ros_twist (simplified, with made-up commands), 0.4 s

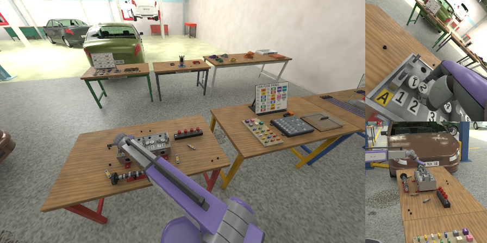R 703 411 130, -1 0 -100, 100 -1 -1, 7, tips 15 27 122, 18 67 123, 7 33 70, -8 29 64, -17 31 56. Base. Camera 38 152 905, 72 -18 -66, -25 -97 0

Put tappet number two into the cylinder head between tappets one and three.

twist: {linear: {x: -0.002, y: -0.001, z: 0.001}, angular: {x: 0.01, y: 0.00, z: 0.00}}
gripper: {position: 0.010}
thumb: {thumb_x: -0.004, thumb_y: -0.043, thumb_z: 0.009}
index: {index_x: -0.005, index_y: 0.043, index_z: 0.007}
middle: {middle_x: 0.000, middle_y: 0.000, middle_z: 0.000}
ring: {ring_x: 0.000, ring_y: 0.000, ring_z: 0.000}
little: {little_x: 0.000, little_y: 0.000, little_z: 0.000}
cmd_vel: {linear: {x: 0.000, y: 0.000}, angular: {z: 0.000}}
